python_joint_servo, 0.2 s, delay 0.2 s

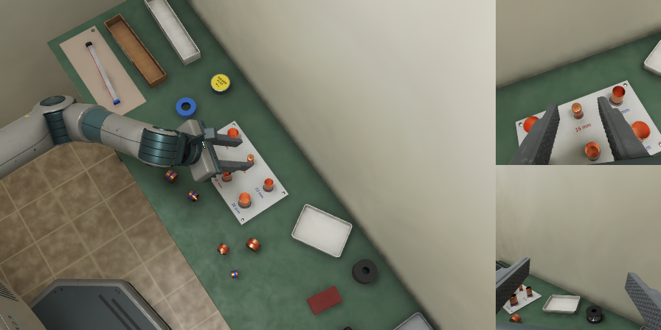R joints 5 38 59 114 -78 85 -18, 478 -538 285, 84 54 -7, 51 -82 -24, 128. L joints 55 14 -54 110 -150 94 43, 681 -36 107, 61 -27 -74, -41 -91 0, 52. Torso joints 691. Camera 342 -375 1338, 25 23 -94, 71 -70 2
right.servo_j([0.086, 0.666, 1.024, 1.988, -1.361, 1.486, -0.314])
right.gripper.move(0.128)
left.servo_j([0.968, 0.238, -0.945, 1.923, -2.619, 1.634, 0.743])
left.gripper.move(0.052)
torso.move(0.691)

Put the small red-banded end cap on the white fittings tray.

left.servo_j([0.950, 0.241, -0.957, 1.874, -2.636, 1.576, 0.722])
left.gripper.move(0.038)
